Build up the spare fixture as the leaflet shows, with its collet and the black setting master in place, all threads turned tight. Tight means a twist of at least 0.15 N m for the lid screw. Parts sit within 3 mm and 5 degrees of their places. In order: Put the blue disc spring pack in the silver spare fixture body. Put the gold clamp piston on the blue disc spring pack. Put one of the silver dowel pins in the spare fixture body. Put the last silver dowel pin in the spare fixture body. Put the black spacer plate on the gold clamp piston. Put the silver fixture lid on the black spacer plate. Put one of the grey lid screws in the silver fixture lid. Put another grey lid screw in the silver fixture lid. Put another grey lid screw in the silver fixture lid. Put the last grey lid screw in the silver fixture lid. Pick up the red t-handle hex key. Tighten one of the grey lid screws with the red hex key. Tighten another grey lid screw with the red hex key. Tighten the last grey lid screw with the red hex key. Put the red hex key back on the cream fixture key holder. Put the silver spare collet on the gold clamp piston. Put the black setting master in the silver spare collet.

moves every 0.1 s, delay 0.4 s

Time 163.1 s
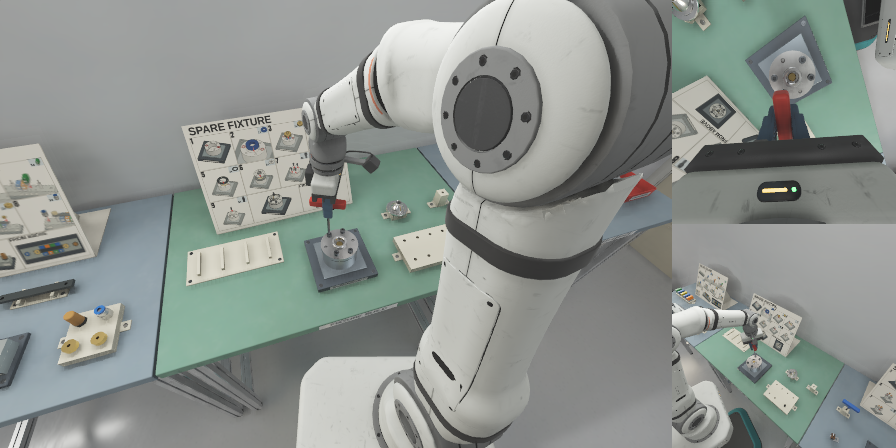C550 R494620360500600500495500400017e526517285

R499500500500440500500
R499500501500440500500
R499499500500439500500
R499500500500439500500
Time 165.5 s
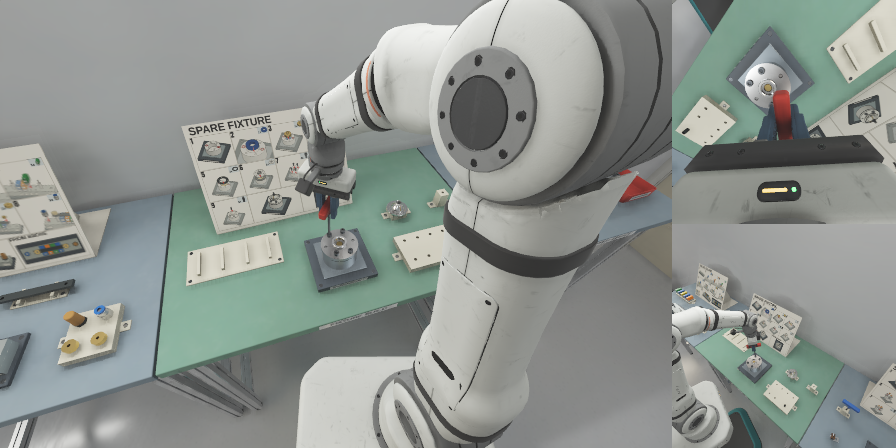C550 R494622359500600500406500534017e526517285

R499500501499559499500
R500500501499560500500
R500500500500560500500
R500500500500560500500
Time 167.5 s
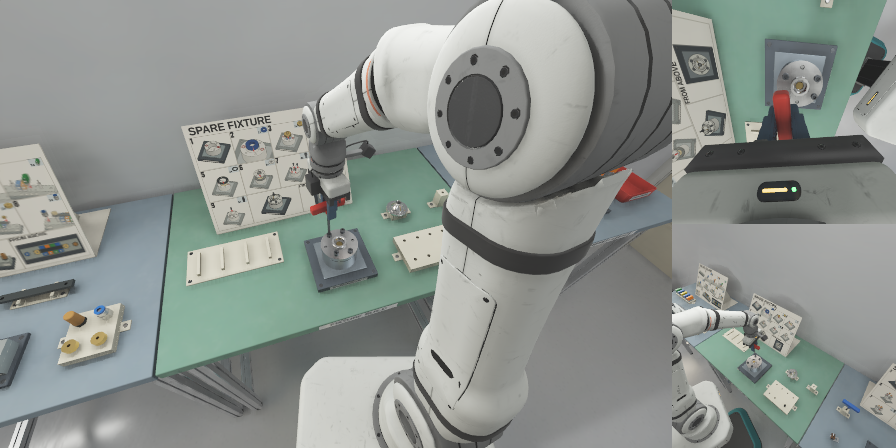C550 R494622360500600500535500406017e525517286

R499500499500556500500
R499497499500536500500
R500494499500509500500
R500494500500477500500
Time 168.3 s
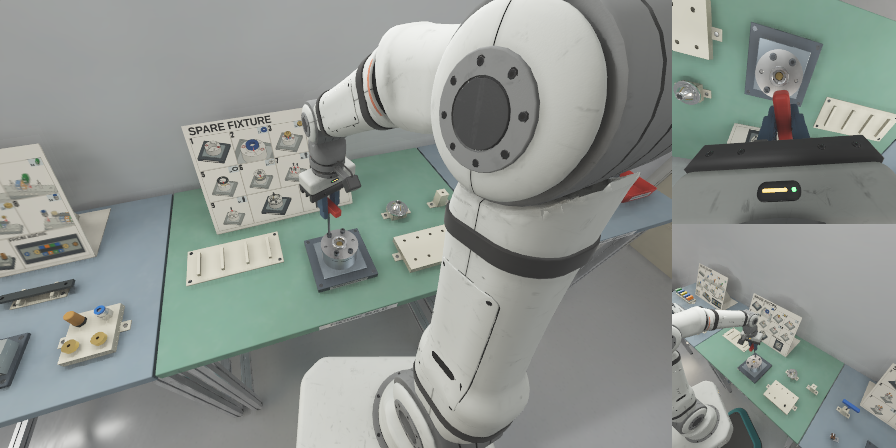C550 R494621359500600500422500437017e526517285

R500499501500440500500
R500500501500440500500
R500500501500440500500
R499500500500439501500
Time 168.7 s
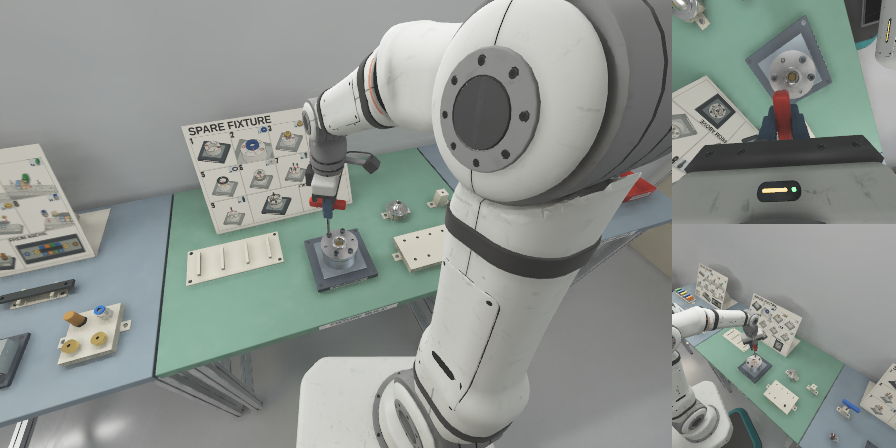C550 R494621360500600500495500400017e526517285

R499500500500439501500
R499500500500440500500
R499499500500440500500
R499499500500439500500
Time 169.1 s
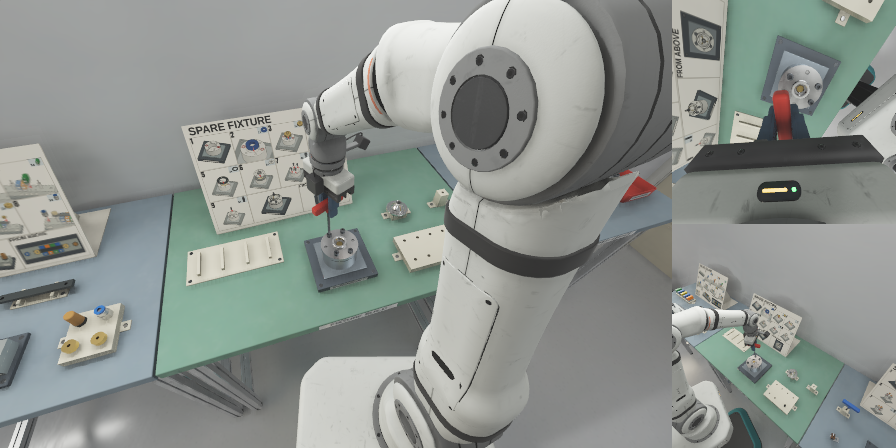C550 R494620360500600500574500433017e526517285

R499500499500439500500
R499500499500440500500
R499500499500440500500
R500500499500439500500
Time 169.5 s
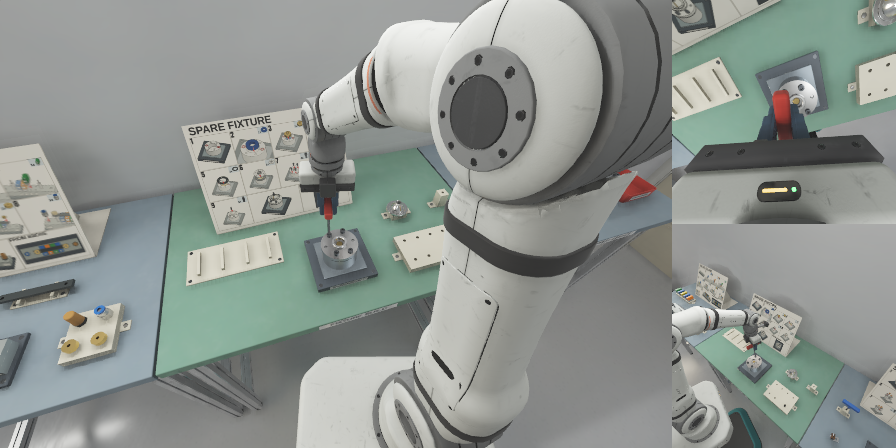C550 R494620360500600500599500516017e526517285

R500500499500439500500
R500499499500440500500
R501499499500440500500
R501500499500440501500
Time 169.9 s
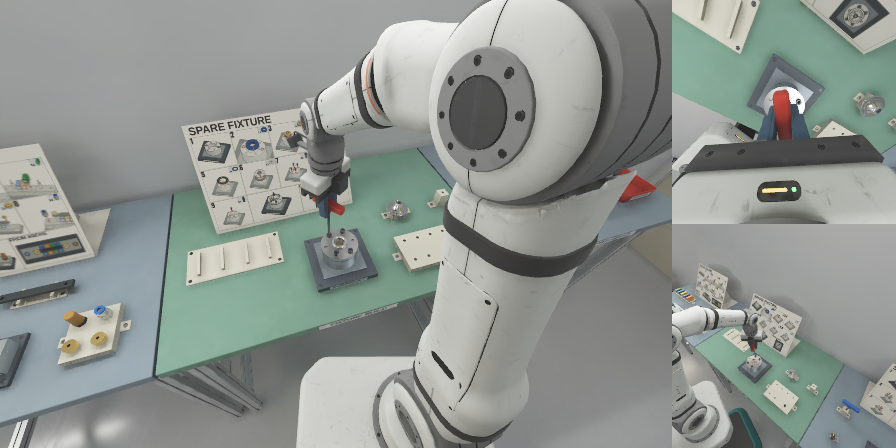C550 R493621360500600500549500587017e526517285

R501500499500440501500
R501499500500441500500
R500500500500447500500
R500503500500467500500
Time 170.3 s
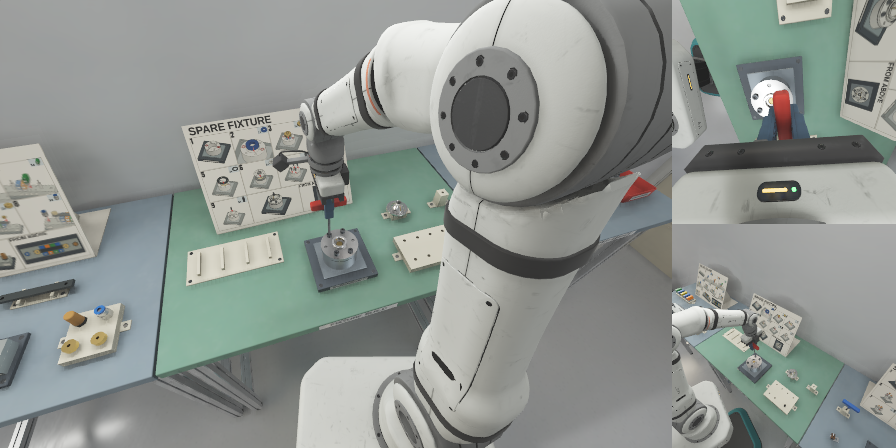C550 R494621359500600500463500593017e526517285

R500506500500488500500
R500504499500498500500
hold
hold
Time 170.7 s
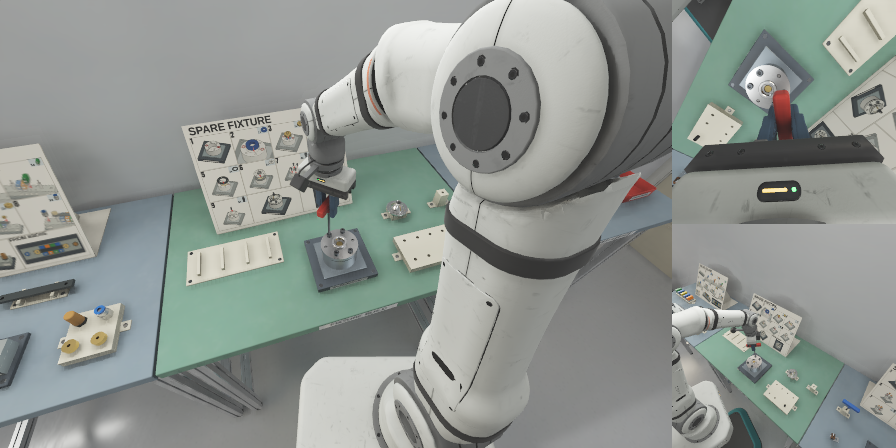C550 R494621359500600500408500539017e526517285

R500500500500523500500
R500500500500545500500
R500500500500555500500
R500500501499555500500
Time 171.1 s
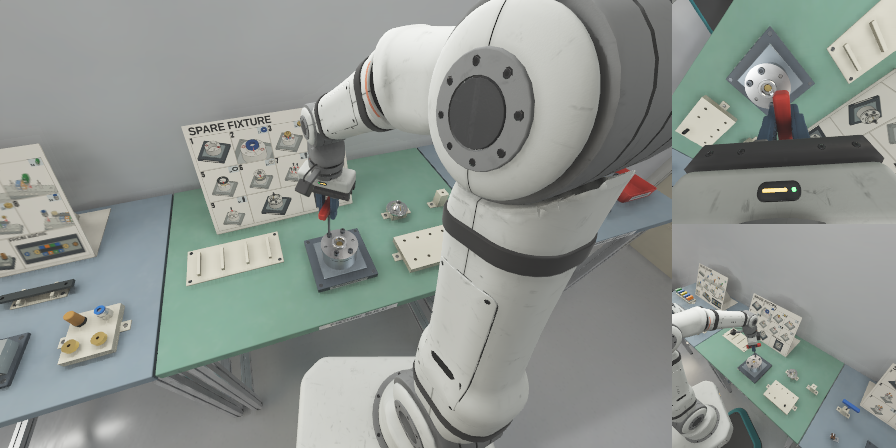C550 R494622359500600500406500534017e525517286

R500500501499555500500
R500500500500556499500
R500500500500556499500
R500500500500555499500
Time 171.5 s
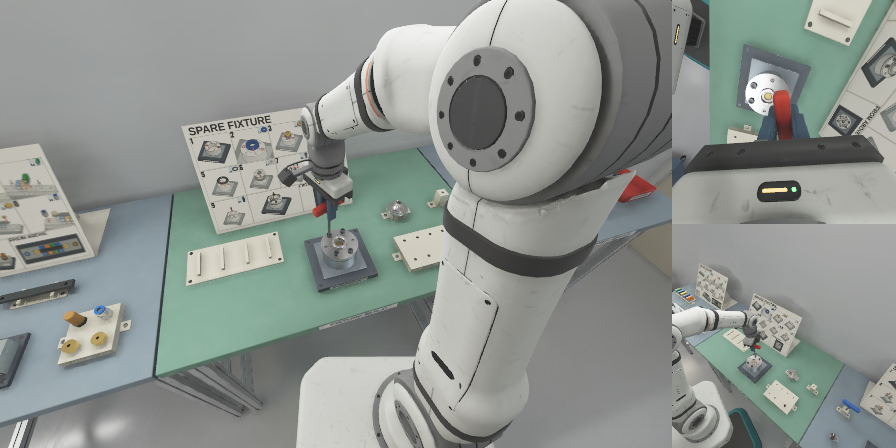C550 R494622359500600501444499583017e526517285

R500500501499555500500
R501500500499556500500
R501500500499556500500
R501500500500556499500
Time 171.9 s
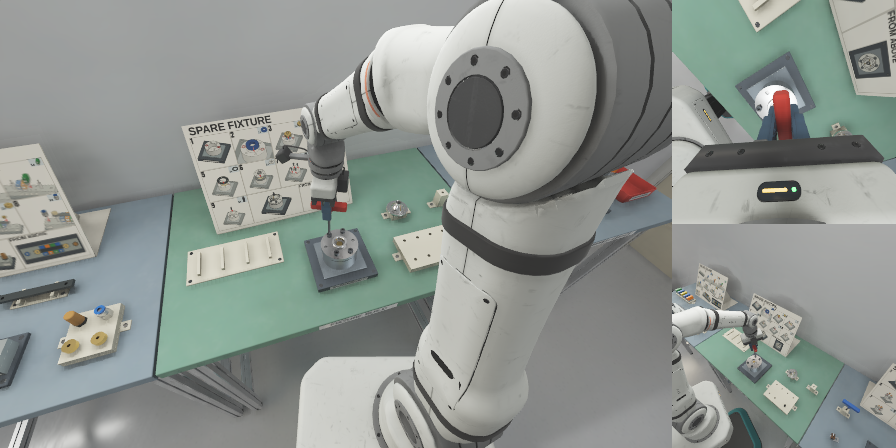C550 R494622360500600501523499597017e525517286

R501500499500556499500
R501500499499556500500
R501500499499555500500
R501500499499555500500
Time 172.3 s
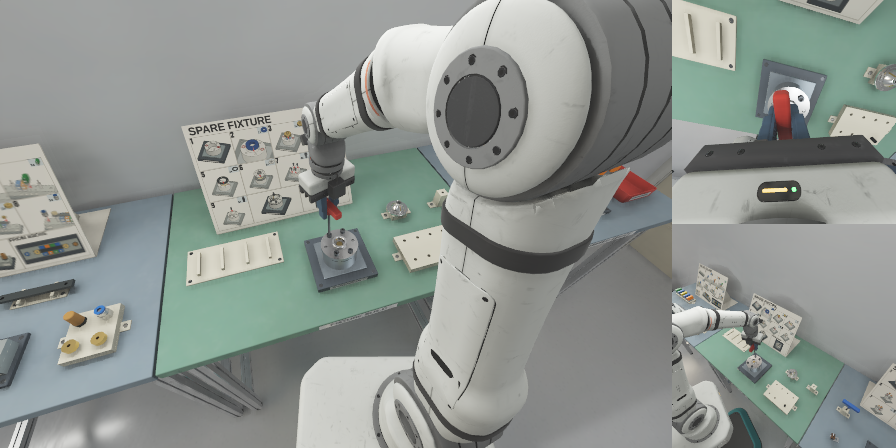C550 R494622360500600500587500550017e525518286

R500500499499556499500
R500500499499554500500
R500500499500543500500
R500500499500531500500
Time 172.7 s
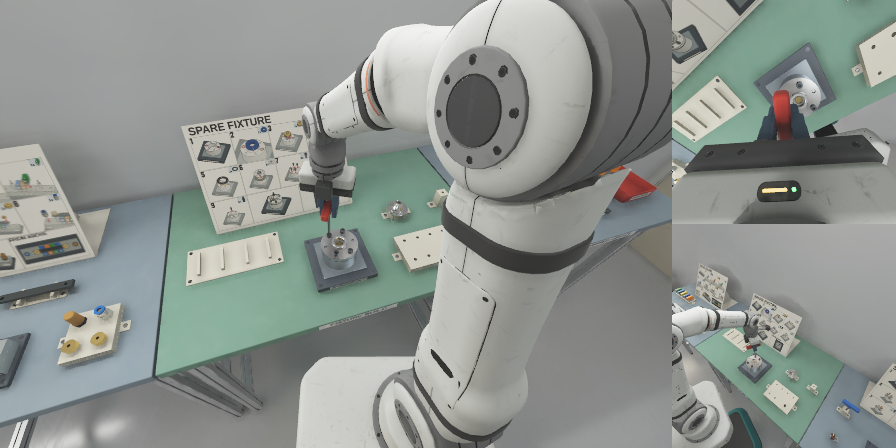C550 R494622360500600500596500470017e525518286

R500500499500525500500
R500500499499524500500
R500499499500525500500
R500499499500525500500
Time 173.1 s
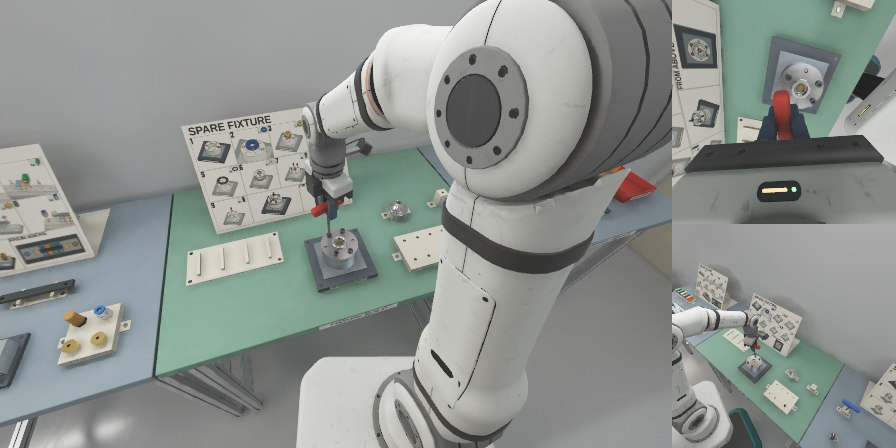C550 R494622360500600500554500416017e525518286

R500499499500524500500
R500499499500523500500
R500500500500492500500
hold
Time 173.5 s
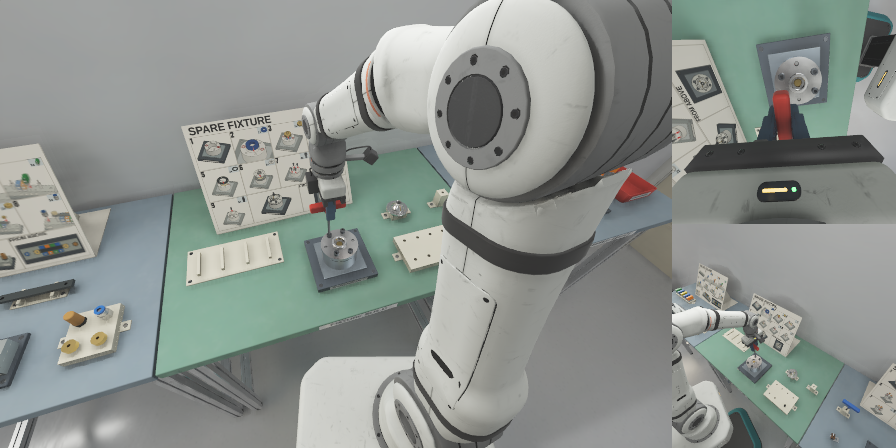C550 R494622360501600500521500402017e525517286

hold
hold
hold
R500491500
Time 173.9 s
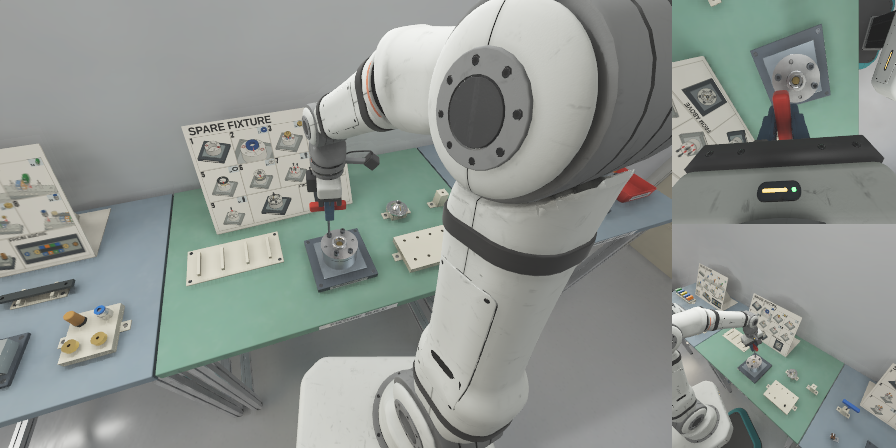C550 R494623360500600501514500401017e525517286

R500484500499496500500
R501487498499477501500
R501495497500455501500
R502498495500444500500
R502498492500442500500
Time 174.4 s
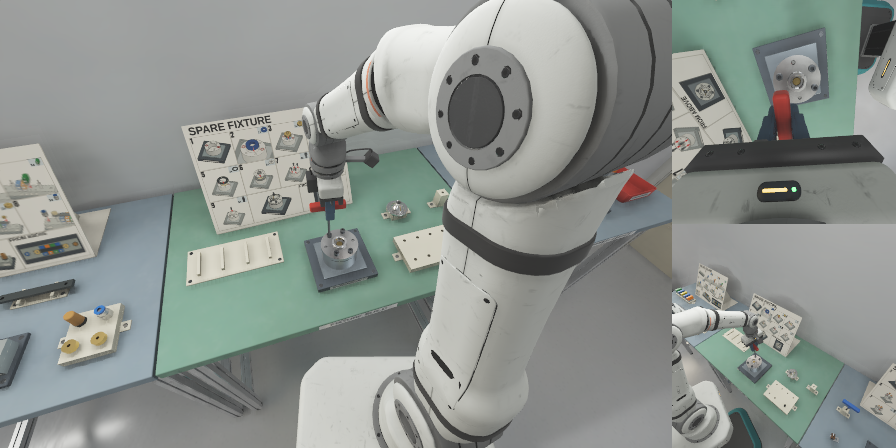C550 R495621360501600500515500401017e526517285

R502498489500442500500
R503497487500442500500
R504497485499442500500
R504497485499443500500
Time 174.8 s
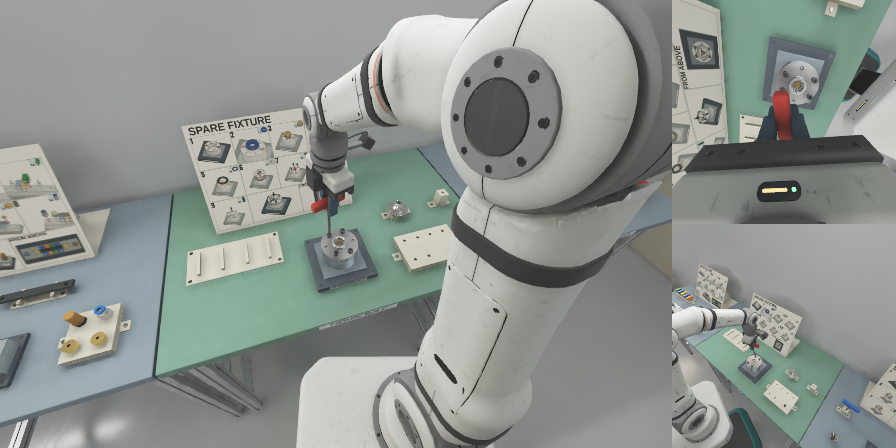C550 R495618358500600500564500423017e527517283

R504497486500443501500
R503497486500442501500
R503497487500442500500
R503498489500442500500
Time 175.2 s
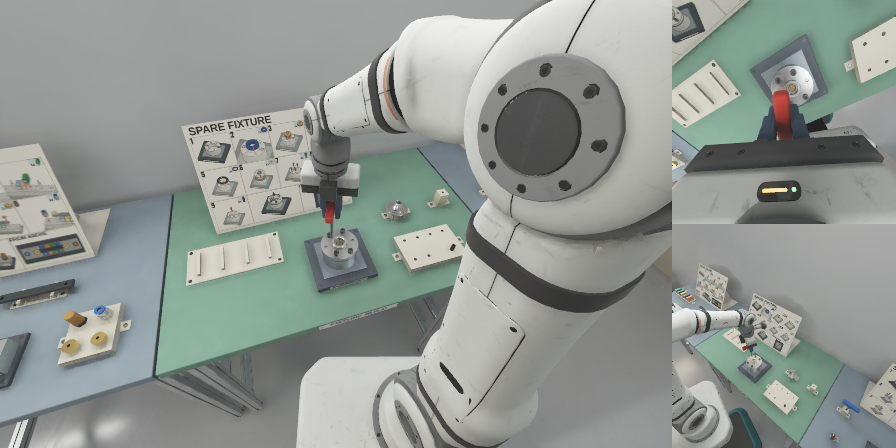C550 R496617353500600500600500499017e529516278

R502498491499442500500
R501499494500442500500
R500499497500442500500
R501499499500442500500
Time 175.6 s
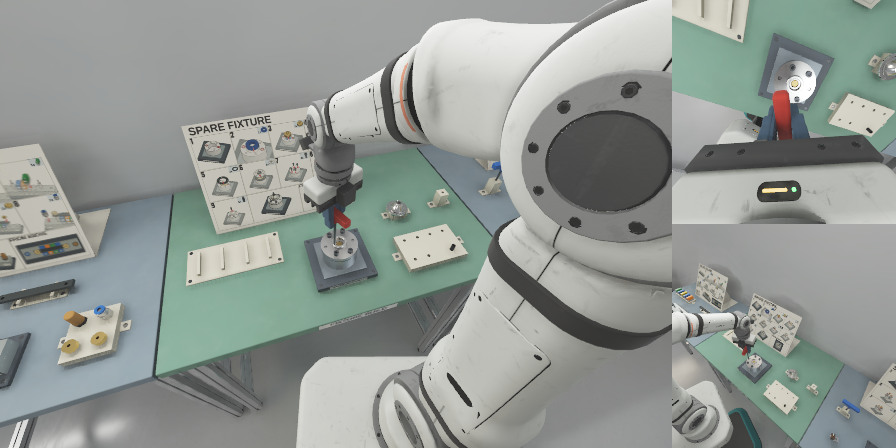C550 R497616347500600500567500574017e531515272

R501499499500442501500
R500500499500442501500
R500500499500442501500
R501500500500446500500
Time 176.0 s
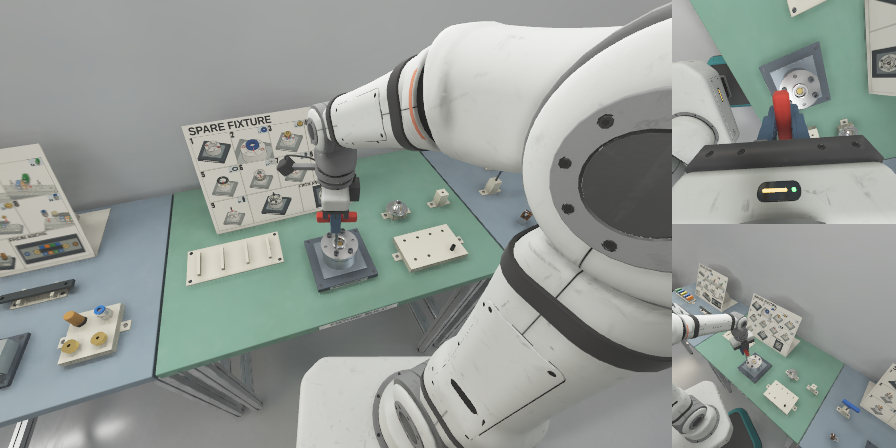C550 R498616344500600500488500599017e532515270

R501500500500466500500
R500500500500487500500
hold
R500499500
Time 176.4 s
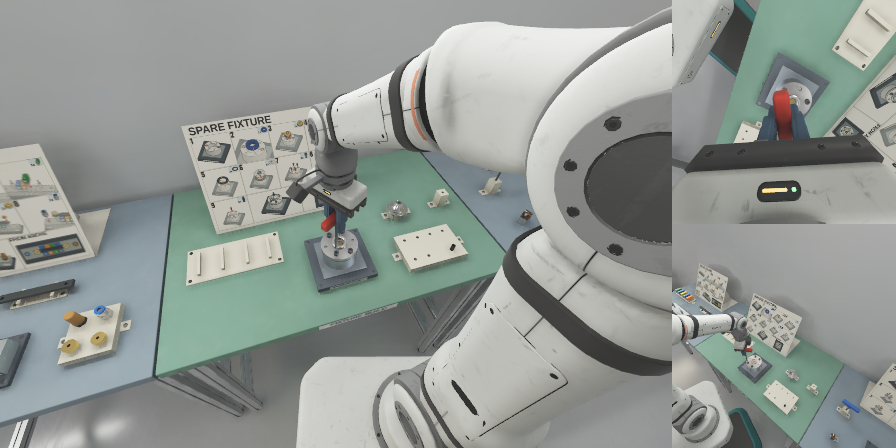C550 R498616344500600500417500556017e532515270

R500500500500500500500
R501505500
R501511500
R500510500
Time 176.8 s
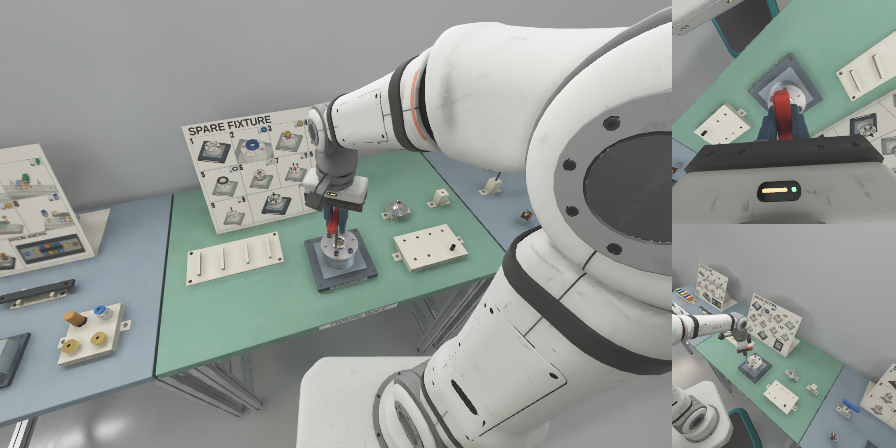C550 R498616344500600500404500528017e532515270

R500507500
R500506500
R500505499
R500503500
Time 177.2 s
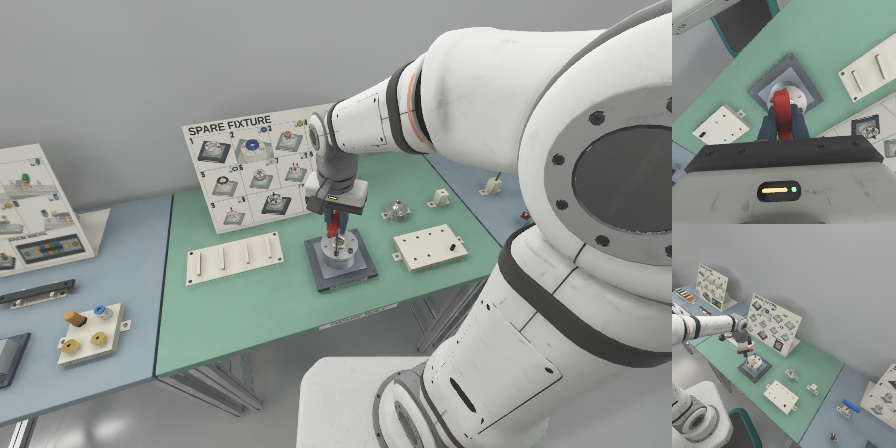C550 R499619344500600500404500528017e532515270

hold
hold
hold
R500500500500522500500
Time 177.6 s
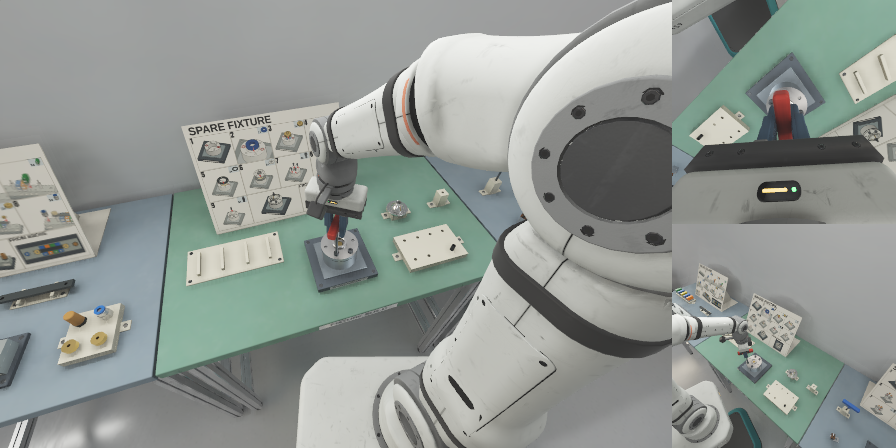C550 R499621344500600500404500528017e531515272

R500500500500546500500
R500500500500555499500
R500500500500555499500
R500500500500556499500
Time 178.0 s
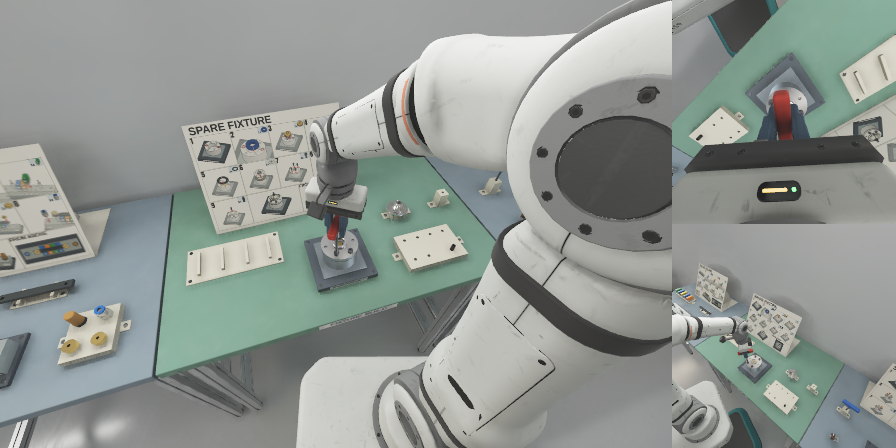C550 R499621344500600500405500531017e531515272

R500500501499556499500
R500500501499556499500
R500500500500556499500
R501500500500556499500
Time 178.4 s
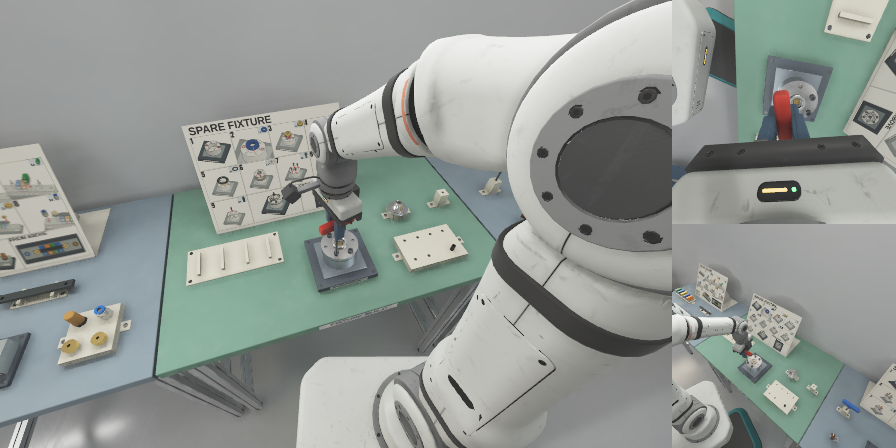C550 R498621344500600500456499590017e531515272

R501500500500556500500
R501500501499556500500
R501500500499556499500
R501500500500556499500
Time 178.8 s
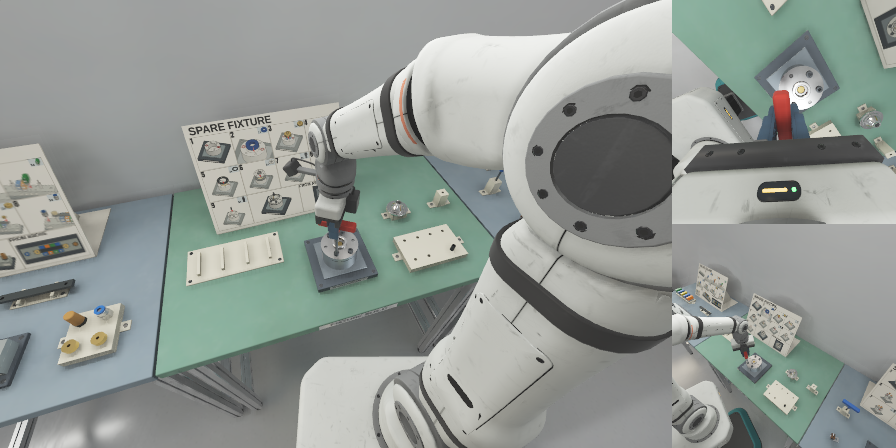C550 R498621345500600501536499593017e531515272

R501500500500556500500
R502500500500556500500
R501500500499556500500
R501500499500556499500
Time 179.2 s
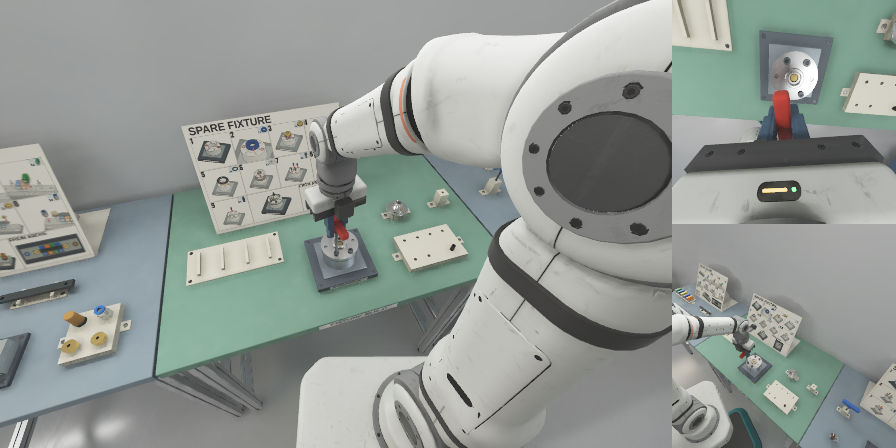C550 R498621345500600500593500536017e531515273

R501500499500556499500
R501500499500556500500
R501500499500556500500
R501500499500556500500
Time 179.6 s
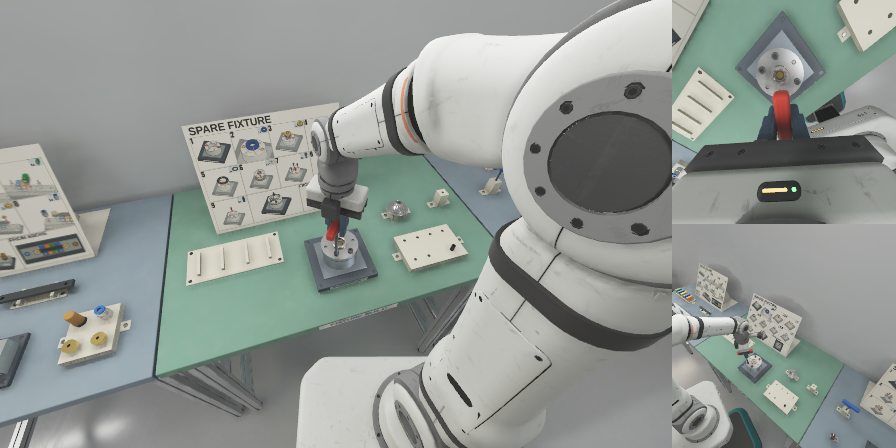C550 R499621345500600500590500456017e531515273

R500500499500556499500
R500500499500556499500
R500500499500556499500
R500500499500556500500
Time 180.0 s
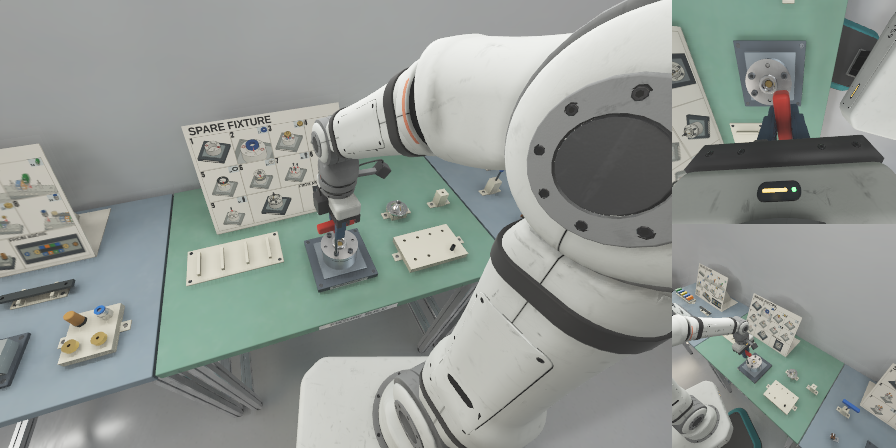C550 R499621345500600500528500404017e531515272

R500500499500552500500
R500497499500533500500
R500494500500508499500
R500494500500477500500
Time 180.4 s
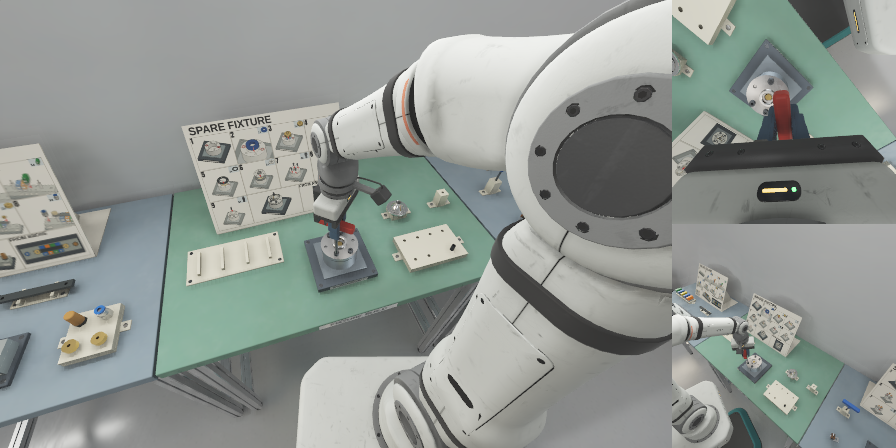C550 R499621344500600500448500414017e531515272

R500497500500453500500
R501500501500442500500
R500500501499440501500
R500500501499440501500
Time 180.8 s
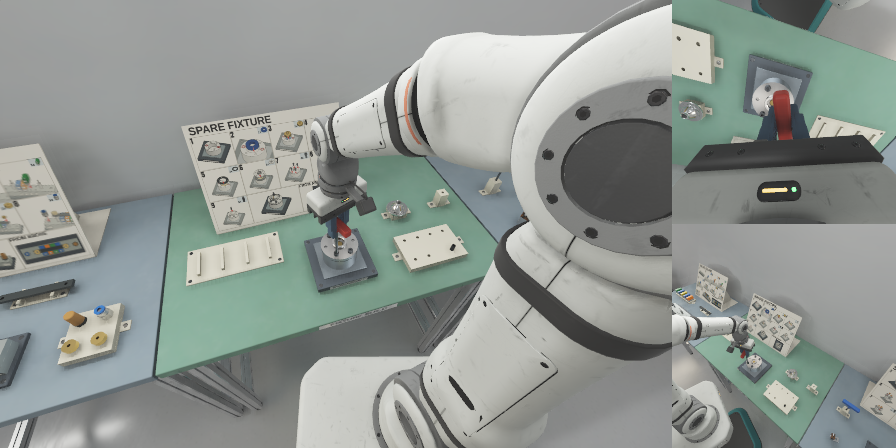C550 R499620344500600500423500436017e531515272

R500499501500440501500
R500499501500440500500
R500500501500440500500
R499500501500439500500
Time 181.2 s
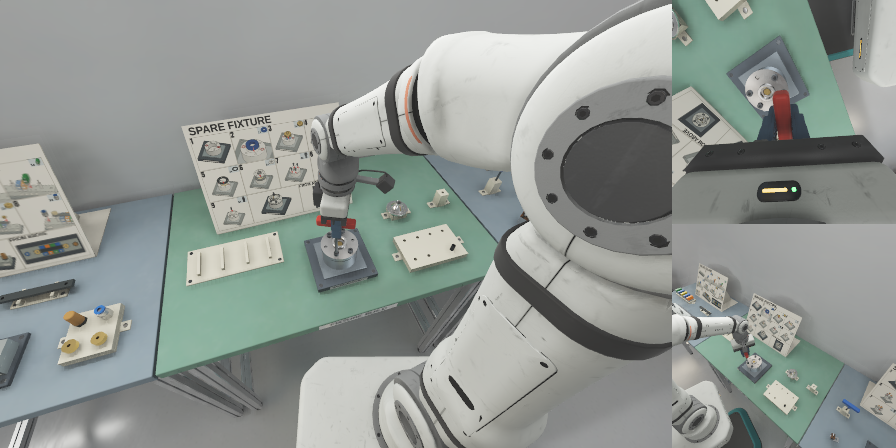C550 R499620344500600500497500400017e532515272

R499500500500439501500
R499499500500440501500
R499499500500440500500
R499500500500439500500
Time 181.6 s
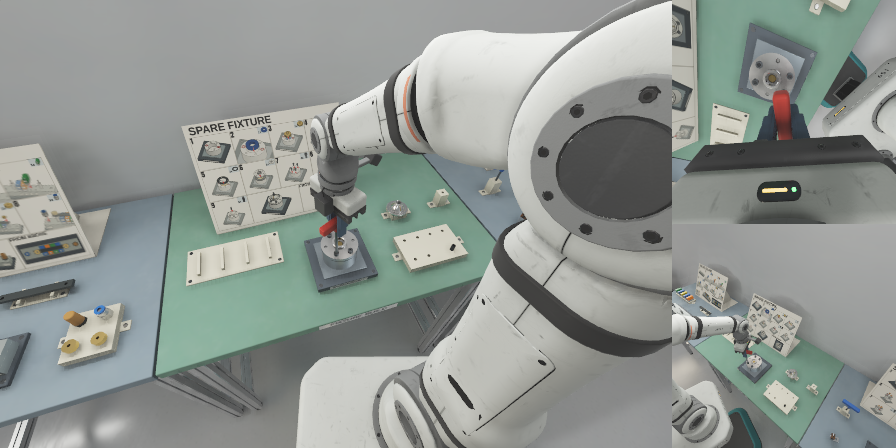C550 R499620345500600500576500434017e531515272

R499500499500439500500
R499500499500440500500
R499499499500440500500
R500500499500439500500
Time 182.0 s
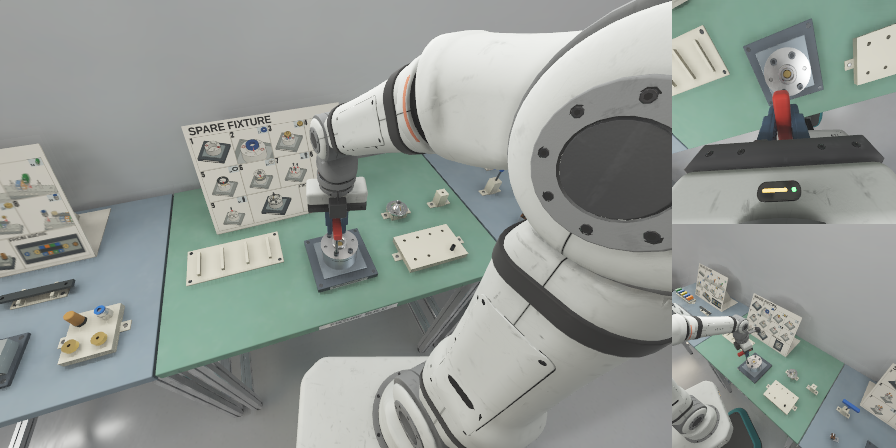C550 R499620345500600500598500518017e531515272

R500500499500439501500
R500500499500440501500
R500499499500440500500
R501499499500439500500
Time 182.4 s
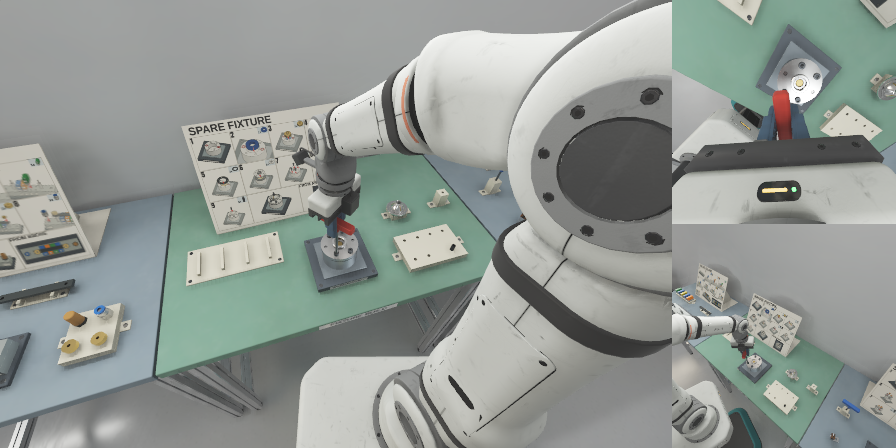C550 R498620345500600500548500588017e531515272

R501500499500440500500
R501500500500442500500
R500500500500447500500
R500503500500467500500
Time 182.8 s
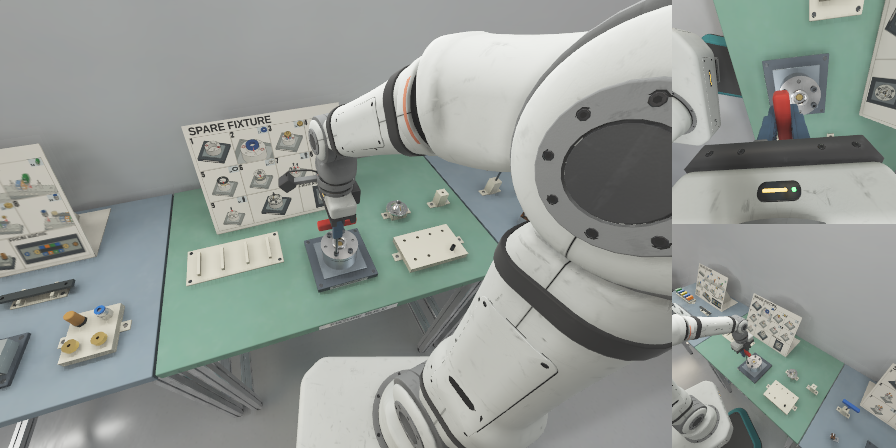C550 R498620344500600500461500592017e532515271

R500506499500488500500
hold
R501501500
R501500500499500500500
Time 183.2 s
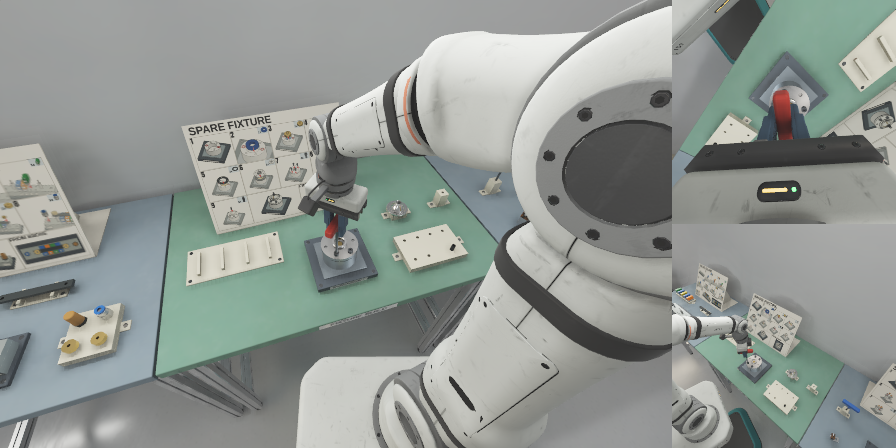C550 R498620344500600500407500537017e532515271

hold
hold
R500499499500524500500
R500500500500549499500
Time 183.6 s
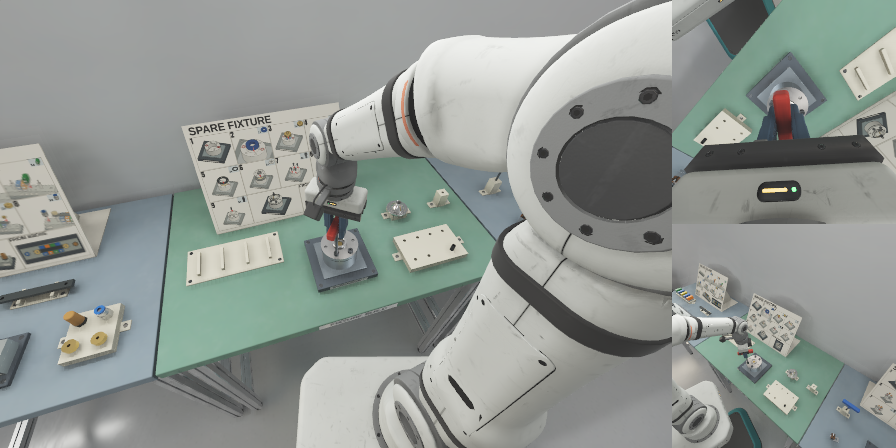C550 R499621344500600500406500533017e531515272

R500500500500559499500
R500500500500560499500
R500500500500560499500
R500500500499560499500
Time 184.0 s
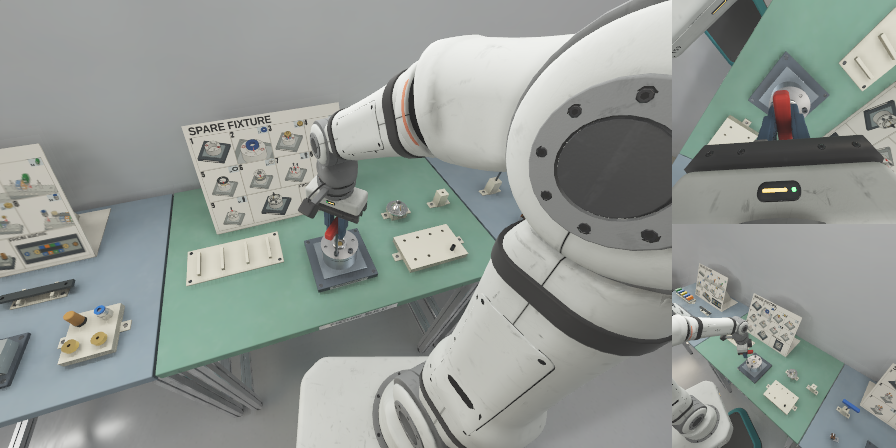C550 R498621344500600500416500554017e531515272

R500500501499560500500
R501500500499560500500
R501500500500560499500
R501500500499560499500
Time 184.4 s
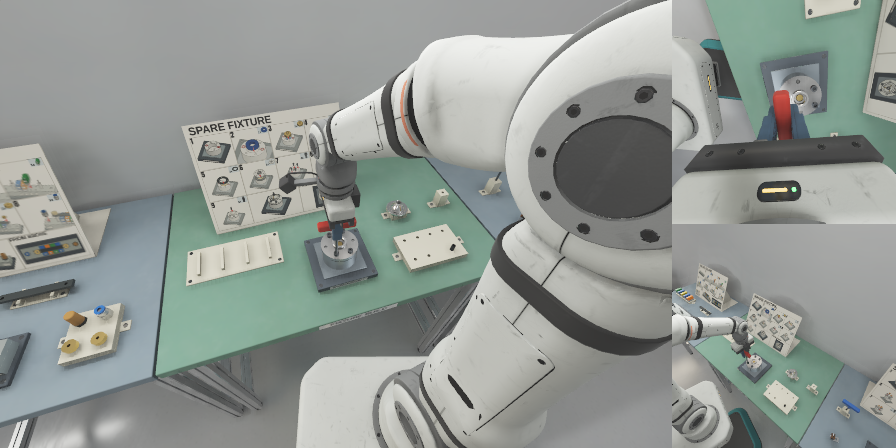C550 R498621344500600501488499599017e531515272

R501500500499560500500
R501500500499561500500
R501500499499561499500
R501500499499560499500
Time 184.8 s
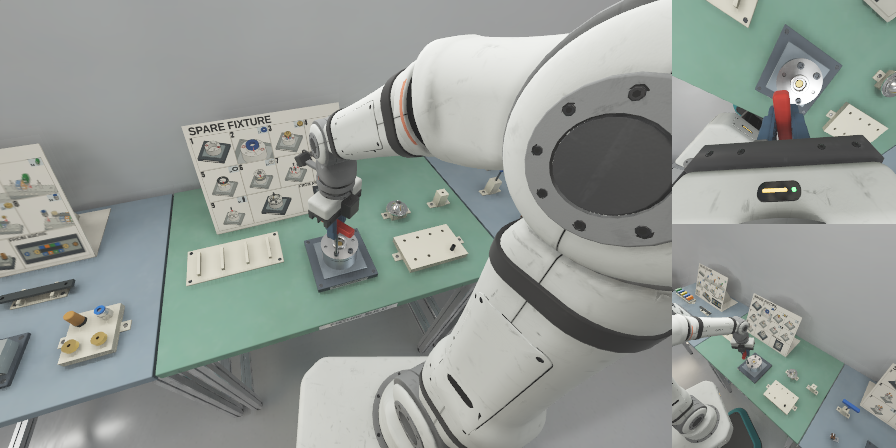C550 R498622345500600501570499572017e531515273

R501500499500560500500
R501500499500560500500
R501500499499560500500
R501500499499560500500
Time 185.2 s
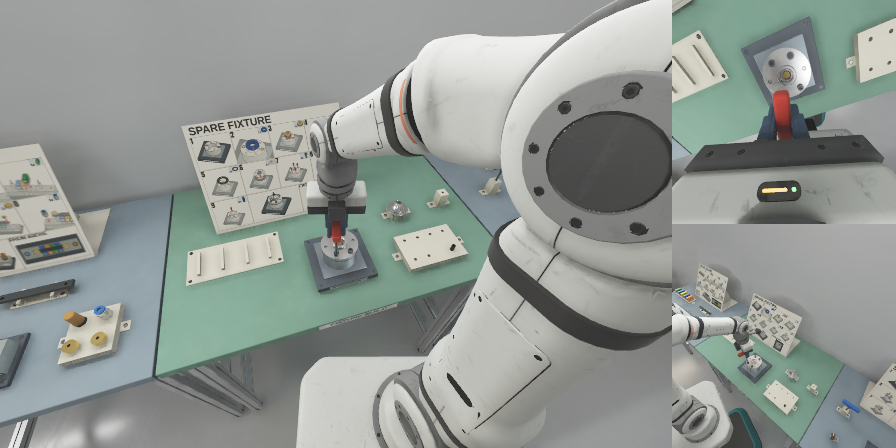C550 R499622345500600500600500491017e531515273

R501500498500560500500
R500500498500560499500
R500500499499560499500
R500500499499560500500
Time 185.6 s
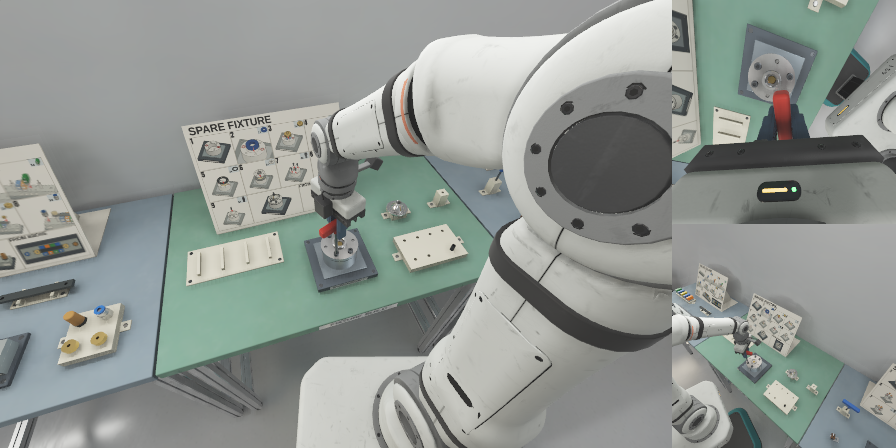C550 R499622345500600500556500417017e531515273

R500500499500560500500
R500499498500556499500
R500496499500536499500
R500493499500509500500
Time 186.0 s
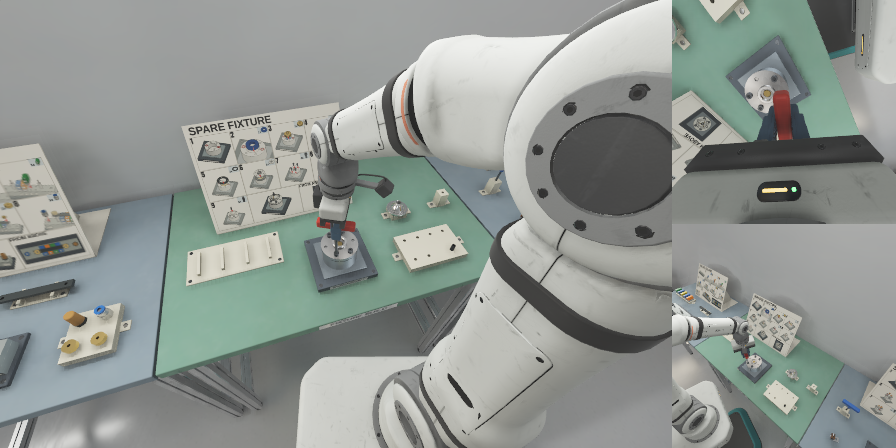C550 R499622344500600500471500404017e531515272

R501494500500477500500
R500498501500453500500
R500500502499442500500
R500500501500440501500
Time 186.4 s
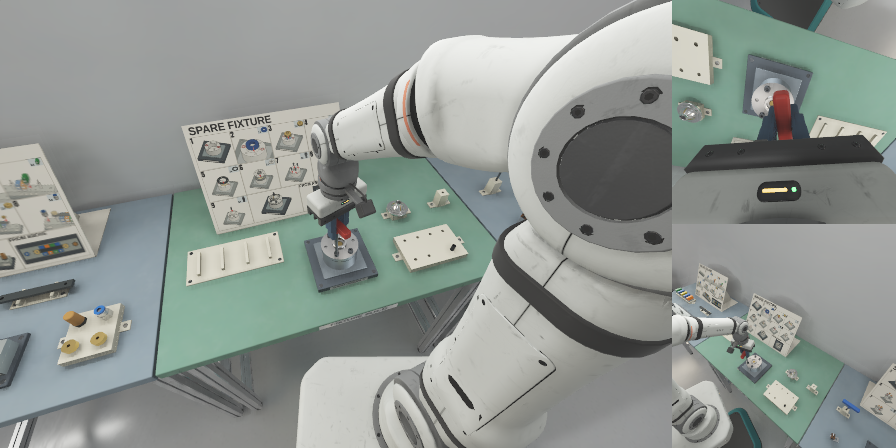C550 R499621344500600500420500441017e531515272

R500500501500440501500
R500499501500440500500
R499499501500439500500
R499500501500439501500
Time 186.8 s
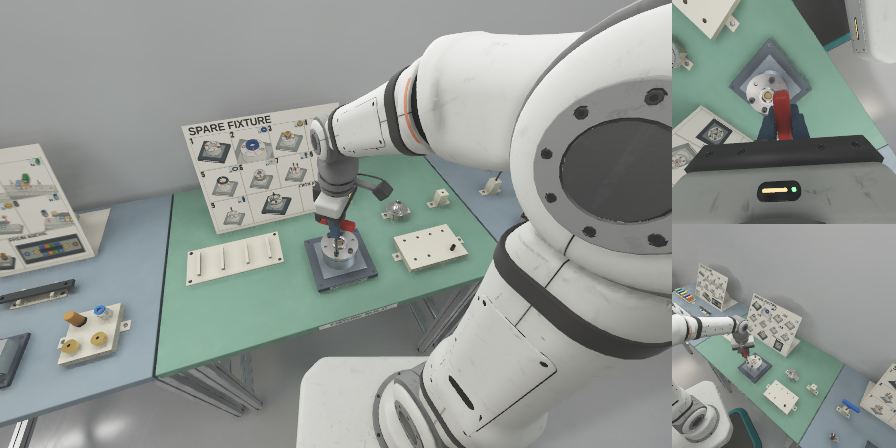C550 R499620344500600500475500403017e532515272

R500500500500440501500
R500500500500440500500
R499499500500439500500
R498500500500439500500
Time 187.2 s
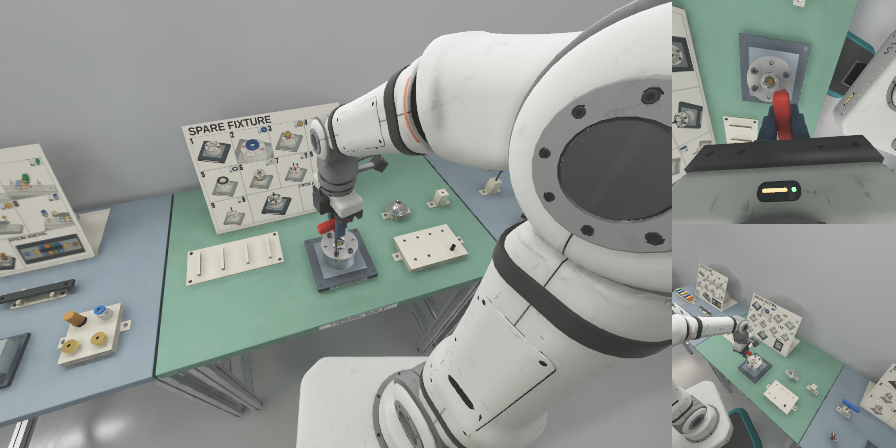C550 R499620345500600500560500420017e531515272

R499500500500440500500
R499500500500440500500
R499499499500440500500
R500499499500439500500
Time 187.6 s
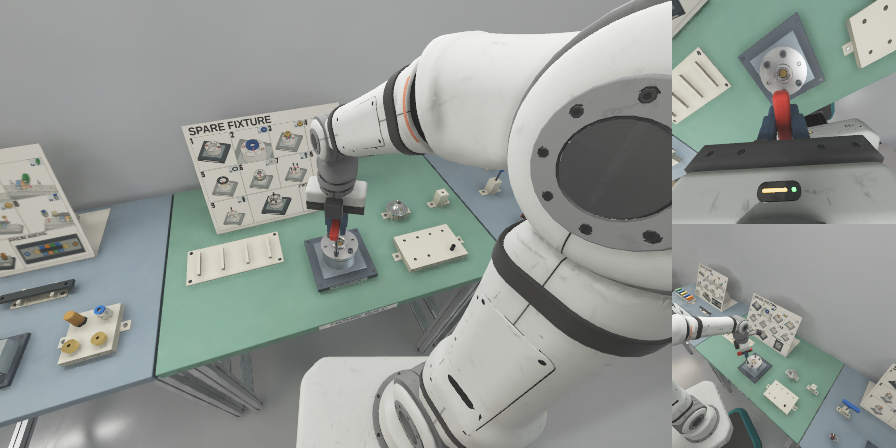C550 R499620345500600500600500496017e531515272

R500499499500439500500
R500500499500440500500
R500500499500440500500
R500500499499439501500
